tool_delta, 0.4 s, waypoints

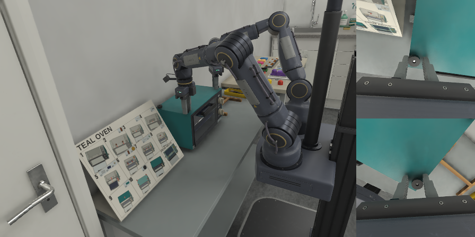R 166 478 1316, -1 100 0, -12 -1 99, 30. L -1 478 1032, 0 100 -1, 46 1 89, 30. Base. Camera 667, -4 45 89, 100 9 0

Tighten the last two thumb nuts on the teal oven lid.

R492502500501499501499 L502497499500501500499 B500500499
